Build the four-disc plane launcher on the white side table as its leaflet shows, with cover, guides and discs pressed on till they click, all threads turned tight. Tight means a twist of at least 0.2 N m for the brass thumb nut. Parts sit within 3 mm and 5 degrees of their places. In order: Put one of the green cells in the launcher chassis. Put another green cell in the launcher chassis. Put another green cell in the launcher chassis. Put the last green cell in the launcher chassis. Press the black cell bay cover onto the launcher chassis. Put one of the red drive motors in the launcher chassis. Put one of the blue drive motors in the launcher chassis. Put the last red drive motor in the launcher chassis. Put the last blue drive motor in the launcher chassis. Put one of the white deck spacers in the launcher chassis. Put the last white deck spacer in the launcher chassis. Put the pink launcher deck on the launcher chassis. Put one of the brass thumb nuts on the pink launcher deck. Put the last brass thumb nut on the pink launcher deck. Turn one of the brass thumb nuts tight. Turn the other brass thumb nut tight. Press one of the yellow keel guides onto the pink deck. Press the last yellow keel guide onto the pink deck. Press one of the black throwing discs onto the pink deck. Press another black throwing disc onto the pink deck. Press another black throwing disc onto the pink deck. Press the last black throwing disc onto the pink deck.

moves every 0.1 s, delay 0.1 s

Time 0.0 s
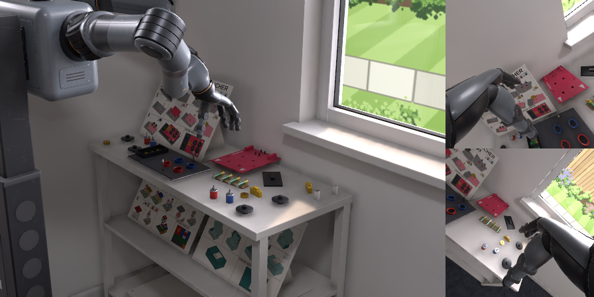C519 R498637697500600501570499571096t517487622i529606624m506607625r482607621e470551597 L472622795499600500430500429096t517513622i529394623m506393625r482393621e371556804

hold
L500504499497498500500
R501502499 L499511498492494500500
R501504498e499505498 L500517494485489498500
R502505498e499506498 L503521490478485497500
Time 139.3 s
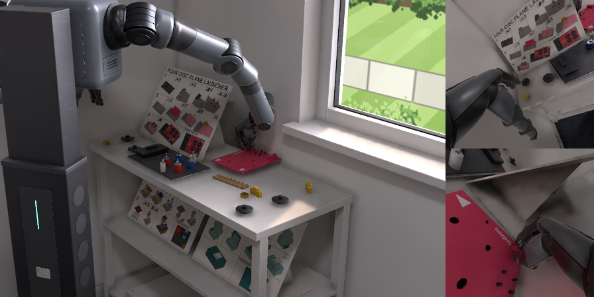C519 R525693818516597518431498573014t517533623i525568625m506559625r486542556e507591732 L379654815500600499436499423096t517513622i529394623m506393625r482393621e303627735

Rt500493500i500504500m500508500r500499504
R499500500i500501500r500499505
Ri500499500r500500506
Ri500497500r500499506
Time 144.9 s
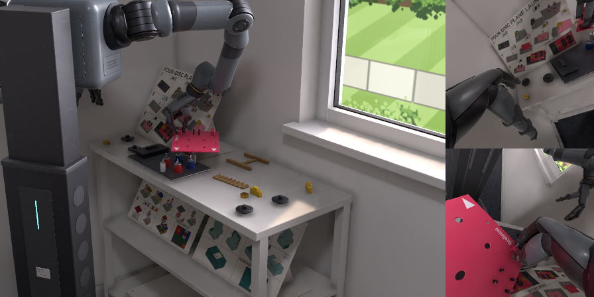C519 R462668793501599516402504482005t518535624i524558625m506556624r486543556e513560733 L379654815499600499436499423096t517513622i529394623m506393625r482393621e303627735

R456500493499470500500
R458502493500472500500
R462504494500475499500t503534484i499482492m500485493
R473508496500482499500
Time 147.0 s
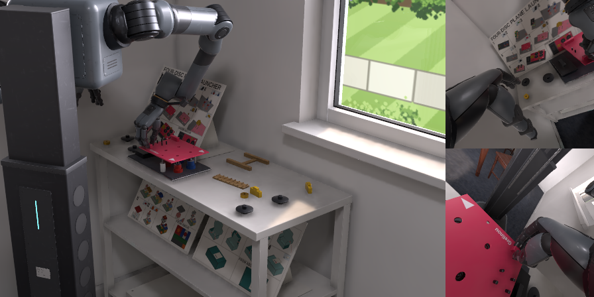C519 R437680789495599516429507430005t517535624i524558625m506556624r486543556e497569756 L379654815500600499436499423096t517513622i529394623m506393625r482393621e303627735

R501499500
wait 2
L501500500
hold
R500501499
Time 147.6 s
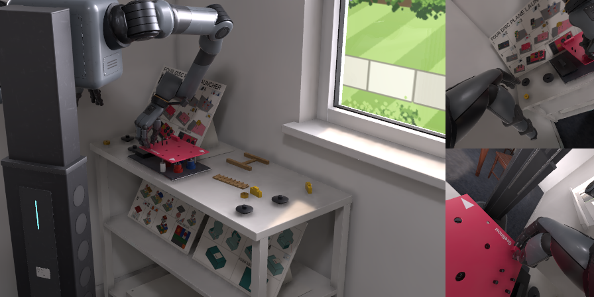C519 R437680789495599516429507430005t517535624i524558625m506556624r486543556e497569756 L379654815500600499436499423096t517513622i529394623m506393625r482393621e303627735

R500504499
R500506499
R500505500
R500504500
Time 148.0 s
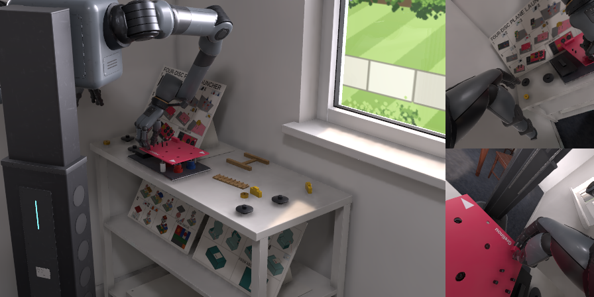C519 R437681788495599516429507430005t517535624i524558625m506556624r486543556e497571756 L379655815500600499436499423096t517513622i529394623m506393625r482393621e303627735

R500505500
R500505500
hold
hold
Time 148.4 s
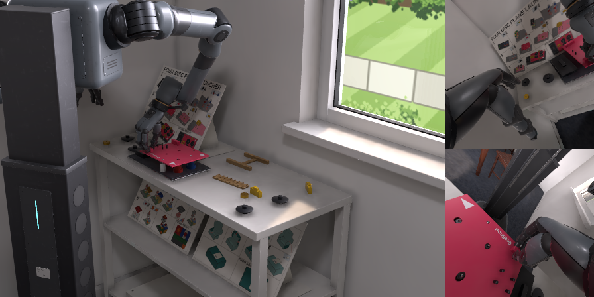C519 R437684788495599516429507430005t517535624i524558625m506556624r486543556e496572756 L379655815500600499436499423096t517513622i529394623m506393625r482393621e303627735

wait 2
R500502500
R500505500501500499500
R500505499
R500503500
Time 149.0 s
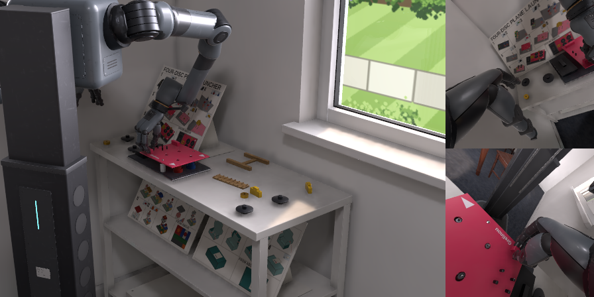C519 R437685788495599516429508430006t517535624i524558625m506556624r486543556e496573756 L379655815500600499436499423096t517513622i529394623m506393625r482393621e303627735

R500502500
hold
hold
R500499500500500500500
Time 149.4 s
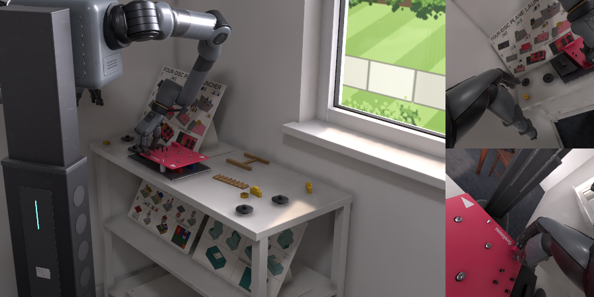C519 R437686788495599517429508430006t517535624i524558625m506556624r486543556e496574756 L379655815500600499436499423096t517513622i529394623m506393625r482393621e303627735

Rt502526489i499486494m500488494
R500500500t500509497i500495498m500496498
Rt500499500i500501500m500501500
Rt500499500i500502500
R500500500500500500500t500499500i500502500m500502500
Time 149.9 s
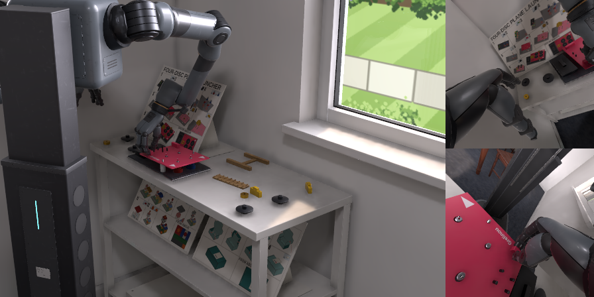C519 R437686788495598516429508430007t517534624i524558624m506556624r486543556e496574756 L379654815500600499436499423096t517513622i529394623m506393625r482393621e303627735

Rt500499500i500502500m500502500
Rt500495499i500505500m500506500r500499502
Rt500491499i501509500m500510500r500498505
Rt500493499i501510500m500508500r500497506
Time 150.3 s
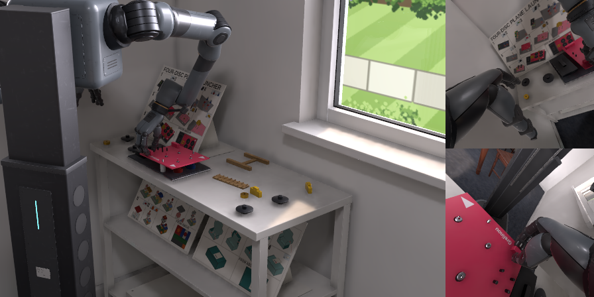C519 R437686788495598516429508430015t517530624i525562624m506561624r486543557e496574756 L379655815500600499436499423096t517513622i529394623m506393625r482393621e303627735

Rt500497500i501509500r500498507
R500498500i501506500r500499505
R501491500500501500500r500500504
R502482499500503500500i500497500
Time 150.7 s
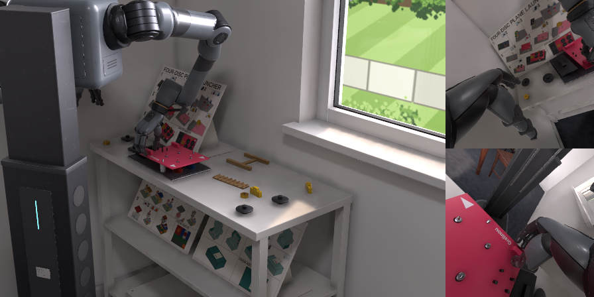C519 R437685788495599516429508430029t517525623i526573624m506568624r487540565e496574756 L379655815500600499436499423096t517513622i529394623m506393625r482393621e303627735

R507479498499510501500i500495500e513482490
R513481497498518503500r500500501e520485480
R518486496498526504500e524491472 L500499500
R521491494498530505500
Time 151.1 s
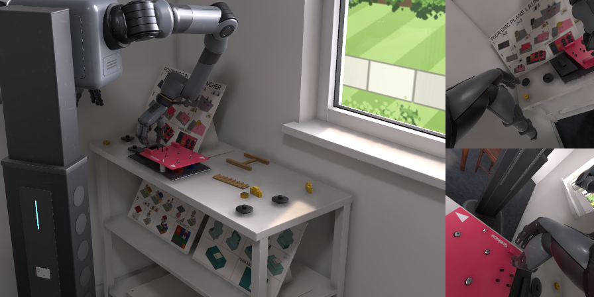C519 R441677788496599516416505445026t517525623i525568624m506568624r487540566e501567752 L379655815500600499436499423096t517513622i529394623m506393625r482393621e303627735

R522495494498532505500
R521497495497532505500
R520498495497532504500
R520498496498532504500 L499500500
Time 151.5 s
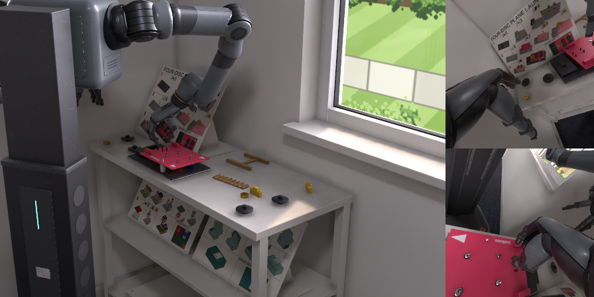C519 R450675786496599513401497490026t517525623i525568624m506568624r487540567e511566736 L379654815500600499436499423096t517513622i529394623m506393625r482393621e303627736

R520498496498532504500
R521498495498532503500
R521498495498532503500
R520498495499531503500
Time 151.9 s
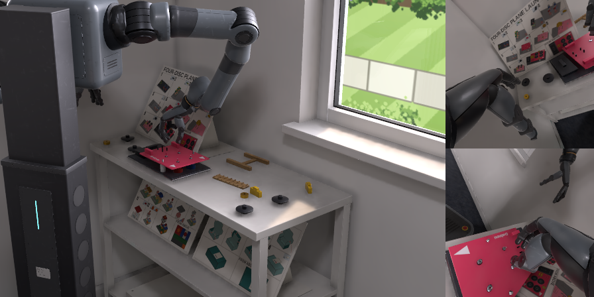C519 R459674784497599511407493537026t517525623i525568624m506568624r487540567e517567720 L379654815500600499436499423096t517513622i529394623m506393625r482393621e303627735

R520498495499531503500
R521498495498532503500
R521498495498532502500
R521498495498532502500
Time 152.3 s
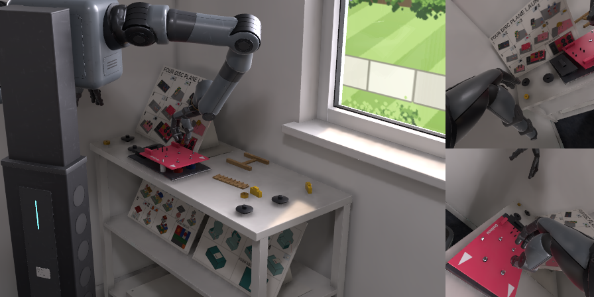C519 R468673782496600509435491576026t517525623i525568624m506568624r487540567e519569703 L379654815500600499436499423096t517513622i529394623m506393625r482393621e303627735

R521498495499532502500
R521498496499532501500
R520498496499532501500
R520498497499532501500
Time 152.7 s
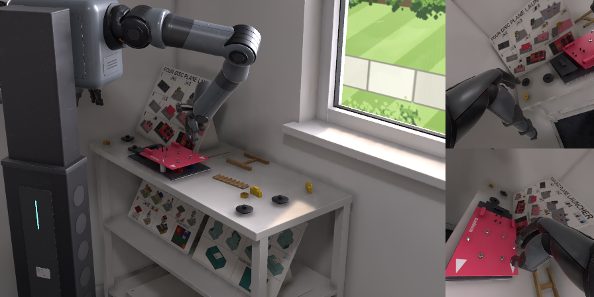C519 R478672779497600507478493597026t517525623i525568624m506568624r487540567e516574688 L379654815500600499436499423096t517513622i529394623m506393625r482393621e303627735

R520498496498533501500e497504490
R520498496498532501500e498503495
R520498497499532501500e498506497
R520498497499532500500
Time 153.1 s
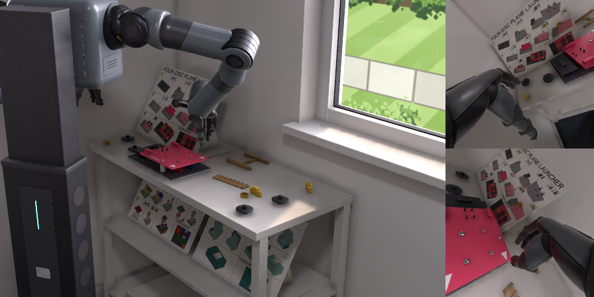C519 R487672777497600504526497596026t517525623i525568624m506568624r487540567e515576682 L379654815500600499436499423096t517513622i529394623m506393625r482393621e303627735

R520498496498532500500
R520498496498532500500
R518498496499531500500
R516498497499528499500
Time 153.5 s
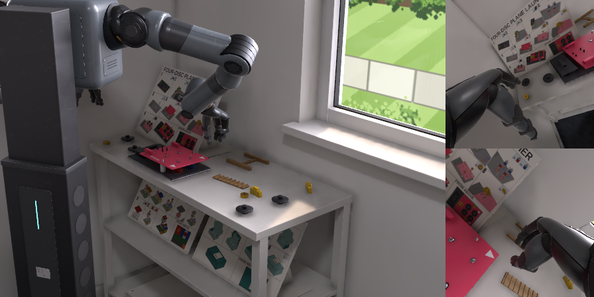C519 R496671775498600502567500574026t517525623i525568624m506568624r487540567e514580682 L379654815500600499436499423096t517513622i529394623m506393625r482393621e303627735

R513499498499522499500
R509499499499515500500e499507506
R504499500499508500500
R501500501
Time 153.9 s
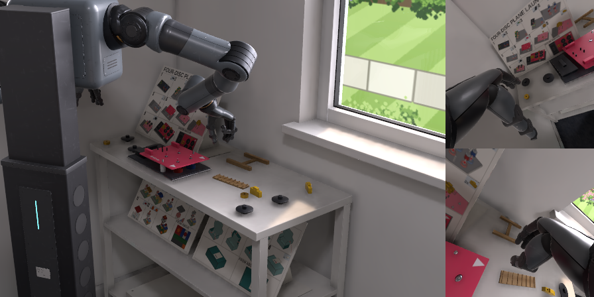C519 R501671774498600501585501553026t517525623i525568624m506568624r487540567e513584683 L379654815500600499436499423096t517513622i529394623m506393625r482393621e303627735

hold
hold
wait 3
R499500501
hold
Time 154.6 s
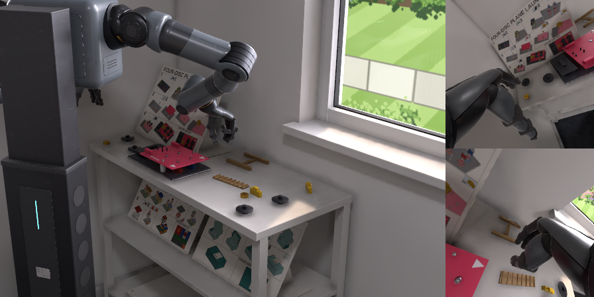C519 R501671774498600500586501551026t517525623i525568624m506568624r487540567e513585684 L379654815500600499436499423096t517513622i529394623m506393625r482393621e303627735

hold
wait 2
Lr501508501
Lr503537497
Lr505563472
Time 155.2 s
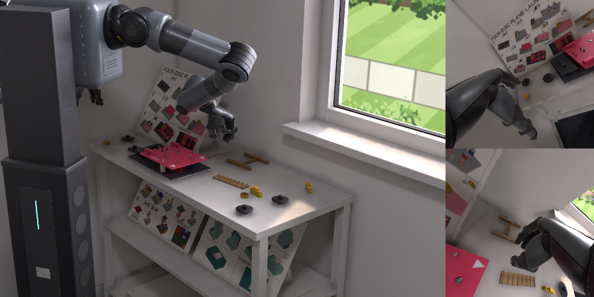C519 R501671774498600501586501551026t517525623i525568624m506568624r487540567e513585684 L379654815500600499436499423096t517513622i529394623m506393625r482398622e303627735

Lr504555452
Lr502530453
hold
hold
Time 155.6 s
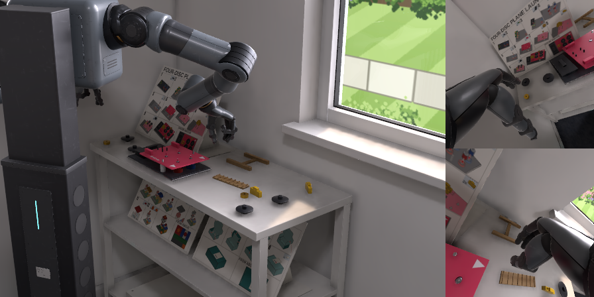C519 R501671774498600501586501551026t517525623i525568624m506568624r487540567e513585684 L379654815500600499436499423096t517513622i529394623m506393625r487460579e303627735

Lr500500495
L501504503t500495501i499505501m500506500
L503510508501502500500t500489502i499511501m500511500
L507519516501503500500t500487502i499511501m500512500
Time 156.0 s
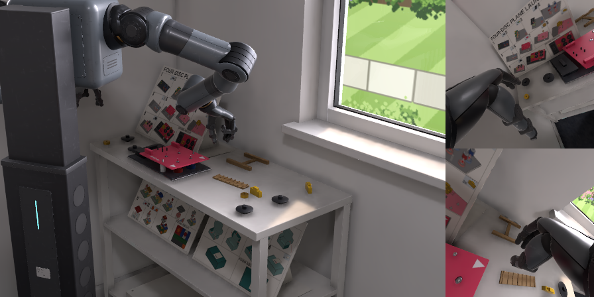C519 R501671774498600501586501551026t517525623i525568624m506568624r487540567e513585684 L380656816499600500436499423096t517511622i529397624m506396625r487460568e303627736

L509527524501505501500t500488501i499512500m500512500
L512535531501506501500i499512500m500512500
L514541537502507501500i499511500m500512500
L515542539502507500500t500497498i499511500m500512500
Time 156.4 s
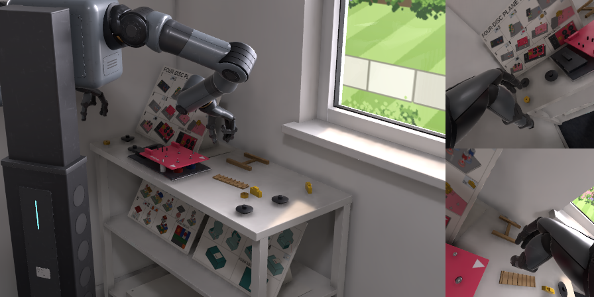C519 R501671774498600501586501551026t517525623i525568624m506568624r487540567e513585684 L383666825498600501431499428070t517497625i527411625m506410625r487460567e306628744

L513541537502507500500t500492499i499512500m500512500
L511534531502506501500t500489500i499506500m500507500
L508525523501504501500t500488500i500505500m500505500
L504515514501503500500t500498500i500501500m500501500
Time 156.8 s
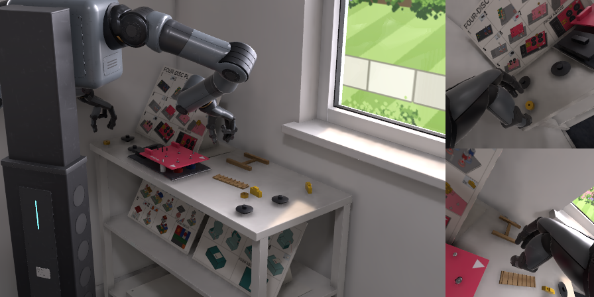C519 R501671774498600500586501551026t517525623i525568624m506568624r487540567e513585684 L389685842496600503424499436048t517489624i526424625m506424625r487460567e314629757

Lt500493499i499507499m500505499r500499498
L500501501t500499500i500502500m500502500r500499500
L501500500t500495500
L501500500t500496500i500501500m500501500
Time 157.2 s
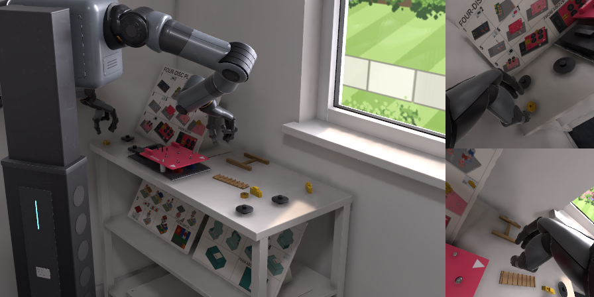C519 R501671774498600501586501551026t517525623i525568624m506568624r487540567e513585684 L390687845497600504422500437039t517483623i526429625m506427624r487459566e316628761

Lt501485498i500506499m500507498r500500498
Lt500499500i500500499m500501500r500501500
L500505499t499501500i500497500m500498500
L500515499t499506501r500500501
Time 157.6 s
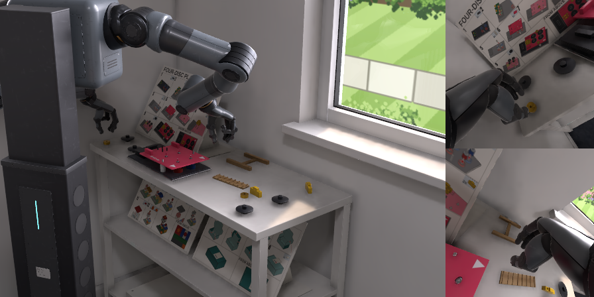C519 R501671774498600500586501551026t517525623i525568624m506568624r487540567e513585684 L390687845497600504422500437028t518475623i526431624m506431624r487460566e316628761

L500522499
L500521501
L500517500
L500512500
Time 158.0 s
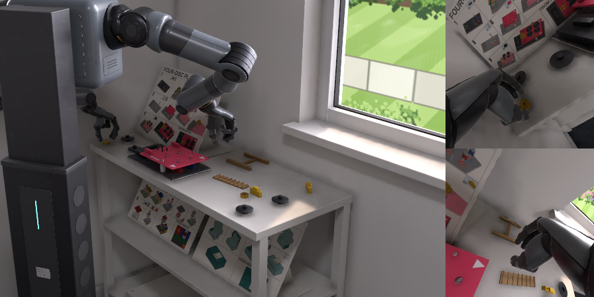C519 R501671774498600501586501551026t517525623i525568624m506568624r487540567e513585684 L390696845497600504422500437036t517480624i526427624m506427624r487460567e318629761

L499507500
L500503500
hold
hold
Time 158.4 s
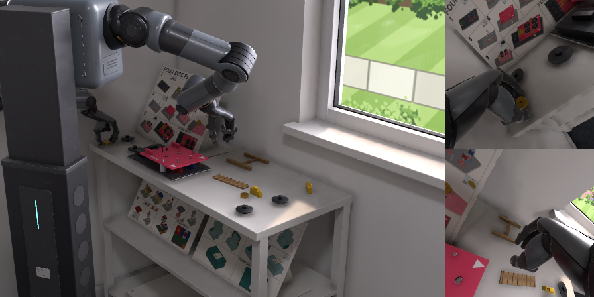C519 R501671774498600501586501551026t517525623i525568624m506568624r487540567e513585684 L390699844497600504422500437036t517480624i526427624m506427624r487460567e319630761

Lt500493500i500505500m500505500
Lt500488500i499510500m500510500
Lt500488500i499511500m500511500
Lt500498500i500501500m500500501
Lt501495498i500500499m500500499r500500499
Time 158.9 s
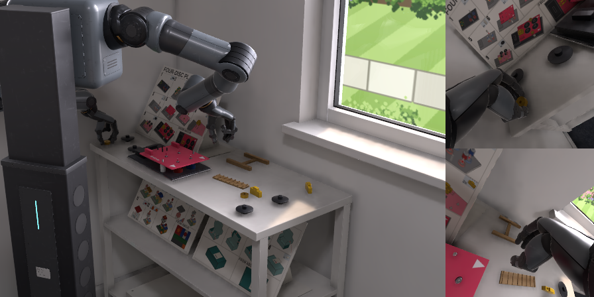C519 R501671774498600501586501551026t517525623i525568624m506568624r487540567e513585684 L390699844497600504422500437020t517471624i525435625m506435624r487460567e319630761

Lt501490497i500502499m500502498r500500497
Lt501488496i500505498m500506497
Lt501491497r500500497
Lt501490497i499507498m500507498r500500497
